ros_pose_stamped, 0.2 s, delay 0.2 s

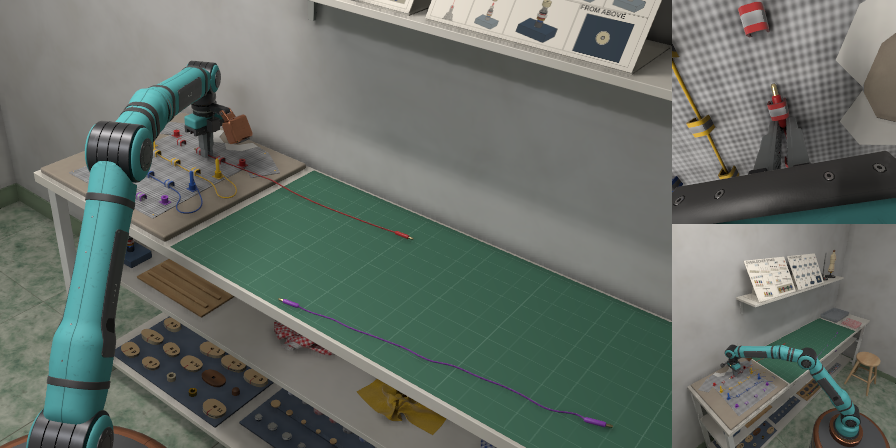R 748 614 34, 0 -1 -100, 98 21 0, 9. Base. Camera -240 -1155 1054, 54 65 -53, 78 -62 4
pose: {position: {x: 0.7482, y: 0.6140, z: 0.0341}, orientation: {x: 0.629, y: 0.777, z: -0.003, w: 0.001}}
gripper: {position: 0.0086}
base: {forward: 0.0000, left: 0.0000, turn_left: 0.000}

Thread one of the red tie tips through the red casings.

pose: {position: {x: 0.7471, y: 0.6176, z: 0.0342}, orientation: {x: 0.629, y: 0.778, z: 0.002, w: 0.000}}
gripper: {position: 0.0296}
base: {forward: 0.0000, left: -0.0002, turn_left: 0.000}
